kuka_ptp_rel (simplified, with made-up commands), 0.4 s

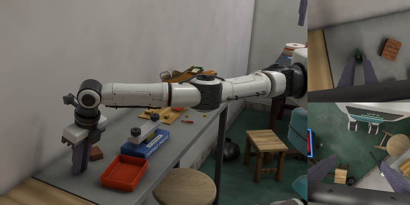R joints 162 9 -112 72 -21 108 -120, 303 -34 365, 0 0 -100, 0 100 0, 128. L joints 80 122 -85 37 -76 79 -34, -45 869 15, 16 21 -97, 78 -63 -1, 20. Torso joints 200. Base. Camera -880 745 570, 91 -11 -39, -12 -99 0

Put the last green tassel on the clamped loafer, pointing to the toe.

L: GRIP(8.3)
